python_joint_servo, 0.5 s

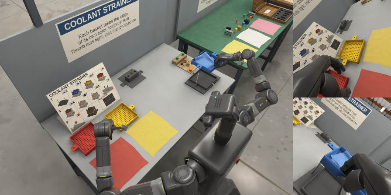R joints 141 108 -107 83 109 -73 -39, 364 -619 204, 31 12 -94, 91 26 34, 0, tips 16 41 123, 21 54 126, 4 50 125, -12 47 121, -27 46 108. L joints 71 56 -46 103 82 -80 0, 503 249 165, 0 0 -100, -77 64 0, 45, tips 15 -17 124, 24 -76 126, 6 -77 125, -10 -40 66, -21 -39 59. Torso joints 270. Base. Camera -79 569 1188, 46 -48 -75, -72 -69 0
right.servo_j([2.468, 1.878, -1.872, 1.442, 1.909, -1.281, -0.683])
right.gripper.move(0.000)
right.move_thumb(0.016, 0.041, 0.123)
right.move_index(0.021, 0.054, 0.126)
right.move_middle(0.004, 0.050, 0.125)
right.move_ring(-0.012, 0.047, 0.121)
right.move_little(-0.027, 0.046, 0.108)
left.servo_j([1.236, 0.980, -0.804, 1.791, 1.439, -1.392, -0.002])
left.gripper.move(0.045)
left.move_thumb(0.015, -0.017, 0.124)
left.move_index(0.024, -0.076, 0.126)
left.move_middle(0.006, -0.077, 0.125)
left.move_ring(-0.010, -0.040, 0.066)
left.move_little(-0.021, -0.039, 0.059)
torso.move(0.270)
base.move(0.000, 0.000, 0.000)

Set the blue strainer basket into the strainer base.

right.servo_j([2.484, 1.917, -1.911, 1.426, 1.914, -1.272, -0.746])
right.move_thumb(0.017, 0.083, 0.096)
right.move_index(0.018, 0.019, 0.102)
right.move_middle(0.005, 0.036, 0.116)
right.move_ring(-0.012, 0.046, 0.121)
right.move_little(-0.025, 0.044, 0.107)
left.servo_j([1.237, 0.981, -0.803, 1.791, 1.440, -1.393, -0.002])
left.move_thumb(0.015, -0.017, 0.125)
